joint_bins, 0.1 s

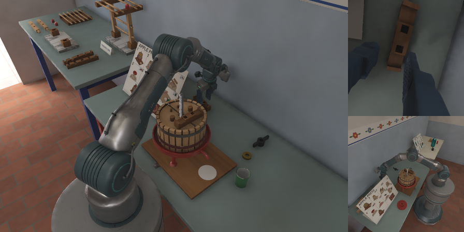R joints -24 58 69 10 40 109, 696 335 70, 15 20 -97, 99 -4 15, 41. Torso joints 102. Base. Camera -48 -474 904, 41 63 -66, 83 -56 -2

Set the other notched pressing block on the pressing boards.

128 130 127 128 127 127 116 128 128 128 128
